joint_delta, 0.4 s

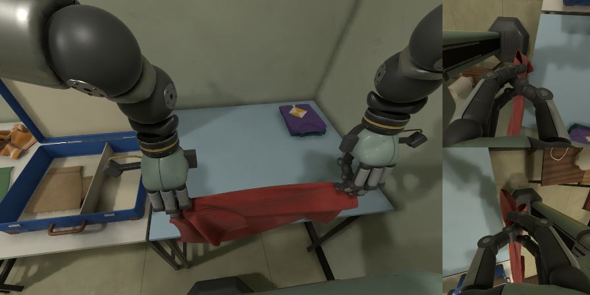R joints 161 58 -143 137 -81 42 -27, 309 -318 1056, -23 1 -97, -97 0 23, 0, tips 0 2 140, 23 -6 141, 0 12 149, -23 -3 143. L joints 134 24 -107 131 -59 43 21, 309 61 1056, -21 0 -98, 98 0 -21, 0, tips 0 -4 141, 23 8 141, 0 -13 150, -23 7 141. Torso joints 702. Base. Head -7 49. Camera 131 -11 1426, 65 -8 -75, -12 -99 0

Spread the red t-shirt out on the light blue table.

R422522523512505439516500t500512492i500501500m500481492r500496498 L466484467508522449504500t500487491i500500500m500522491r500501499 B500500500 E500500
